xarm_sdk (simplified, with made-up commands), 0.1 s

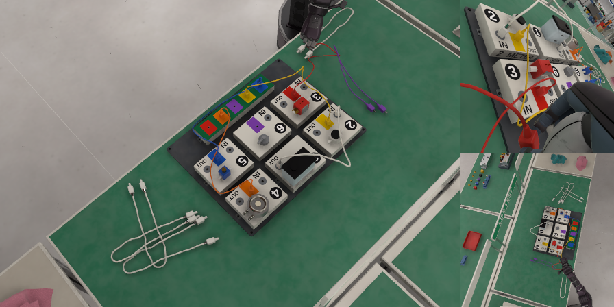R 156 -740 126, -12 -3 -99, 21 -98 0, 5, tips 13 26 104, 13 49 105, 6 38 53, -9 36 47, -18 35 43. Base. Camera 467 -1788 1486, -24 37 -90, 89 46 -5
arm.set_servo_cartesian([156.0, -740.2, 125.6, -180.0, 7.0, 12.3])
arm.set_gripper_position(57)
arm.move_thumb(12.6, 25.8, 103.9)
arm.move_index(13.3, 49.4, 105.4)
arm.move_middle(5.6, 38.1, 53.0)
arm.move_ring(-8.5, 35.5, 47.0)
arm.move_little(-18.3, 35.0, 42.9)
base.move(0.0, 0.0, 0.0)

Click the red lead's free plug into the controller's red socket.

arm.set_servo_cartesian([168.5, -734.5, 163.3, -179.4, 2.7, 13.2])
arm.set_gripper_position(0)
arm.move_thumb(13.7, 37.6, 100.2)
arm.move_index(15.3, 37.4, 101.2)
arm.move_middle(5.6, 38.1, 52.9)
arm.move_ring(-8.7, 35.3, 47.2)
arm.move_little(-18.0, 35.0, 42.8)
